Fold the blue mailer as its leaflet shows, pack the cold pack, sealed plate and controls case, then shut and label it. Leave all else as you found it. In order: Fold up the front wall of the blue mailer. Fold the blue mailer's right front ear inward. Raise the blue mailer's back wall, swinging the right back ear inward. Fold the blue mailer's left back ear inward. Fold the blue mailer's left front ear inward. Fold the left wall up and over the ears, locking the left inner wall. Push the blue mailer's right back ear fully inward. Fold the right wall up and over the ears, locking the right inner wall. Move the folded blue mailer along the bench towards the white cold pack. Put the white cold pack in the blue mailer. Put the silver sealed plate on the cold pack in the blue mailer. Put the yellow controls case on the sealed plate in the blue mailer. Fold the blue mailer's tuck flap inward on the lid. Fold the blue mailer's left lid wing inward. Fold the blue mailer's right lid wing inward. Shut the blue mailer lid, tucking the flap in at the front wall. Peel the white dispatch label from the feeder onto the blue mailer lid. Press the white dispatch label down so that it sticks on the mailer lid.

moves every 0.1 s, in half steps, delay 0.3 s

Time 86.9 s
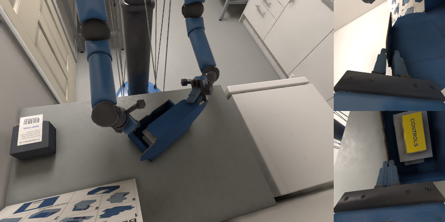C558 R491675337534588532569500427002e451614395 L539639342451480415539582458018e545622463

L548518543545488464500
L547520531545488464500
L545520514542490467500
L542520497540490467500
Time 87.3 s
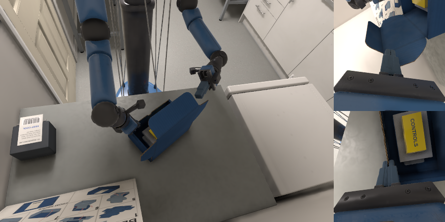C558 R491675338534588533569500427002e451614395 L549644356455508411556580479000e538621476

L542524477541490466500
L542526464541490466500
L531522458537490470500
L513518460530492477500
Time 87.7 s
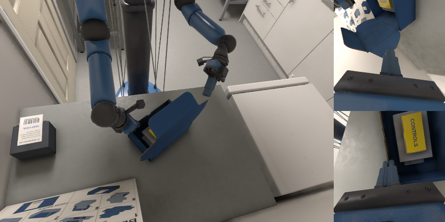C558 R491675337534588533569500428002e451614395 L559648360469546417575565508000e537621478

R500500500 L486512459516496485500
L464506465508498493500
L456502499500498500500
L455500534496498502500
